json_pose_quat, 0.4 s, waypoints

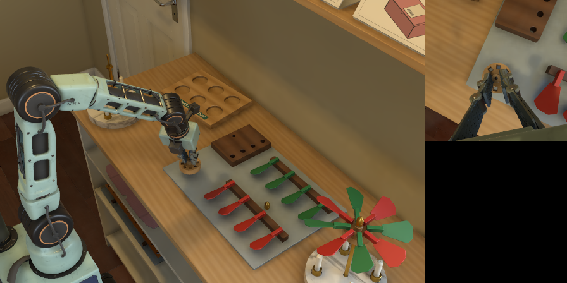R 477 51 942, 29 24 -93, 63 -78 0, 17. Base. Camera -91 -937 2019, 41 62 -67, 83 -56 -2
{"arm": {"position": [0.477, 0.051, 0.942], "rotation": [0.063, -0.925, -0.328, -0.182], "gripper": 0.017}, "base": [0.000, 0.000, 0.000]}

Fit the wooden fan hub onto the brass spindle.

{"arm": {"position": [0.466, 0.168, 1.024], "rotation": [0.058, -0.934, -0.302, -0.184], "gripper": 0.000}}
